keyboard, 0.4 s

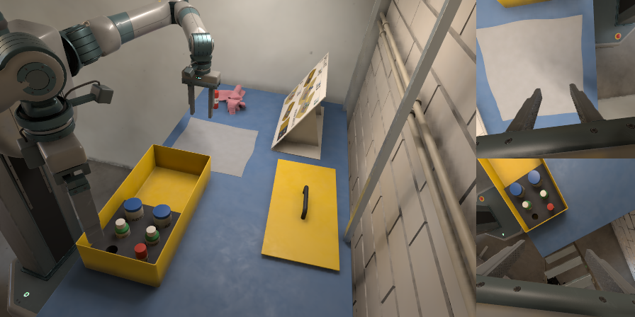R -248 441 381, 0 100 0, 62 0 -78, 128. L -97 645 1054, 0 100 -1, -97 0 24, 60. Base. Camera 765, 4 63 77, 100 -6 0

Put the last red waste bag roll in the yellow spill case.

L> d16 f6 w97
